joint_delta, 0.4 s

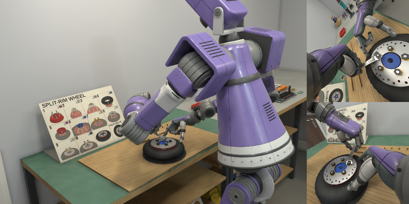R joints 21 47 -50 114 16 -30 78, 369 -56 64, 2 65 -76, 100 0 2, 66, tips 18 -10 123, 15 97 126, 6 43 74, -10 40 66. L joints 52 23 -55 92 54 -62 -40, 457 -14 90, 23 6 -97, -9 100 4, 8, tips 15 -34 124, 23 -57 125, 6 -57 125, -10 -43 55. Torso joints 516. Base. Camera -591 967 709, 69 -65 -31, -70 -71 -5

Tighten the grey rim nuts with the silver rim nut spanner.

R504493491484503498494485t493504500i497494501m500500499r500500499 L515492494480534496450492t502479492i498509497m500507497r500500500 B500500500
